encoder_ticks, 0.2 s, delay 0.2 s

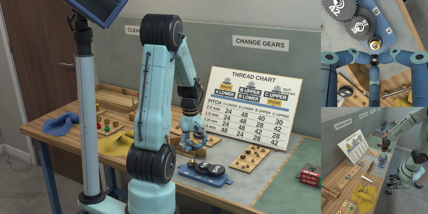R joints -14 5 132 -3 36 -97, 317 78 104, 0 0 -100, -39 92 0, 16, tips 0 -16 133, 14 8 133, -14 8 132. Torso joints 287. Base. Camera -774 -639 863, 72 56 -40, 59 -80 -7
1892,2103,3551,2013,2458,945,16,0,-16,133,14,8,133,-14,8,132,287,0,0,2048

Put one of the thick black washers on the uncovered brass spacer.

1891,2158,3567,2007,2389,954,1,0,-13,131,8,5,129,-9,5,129,287,0,0,2048
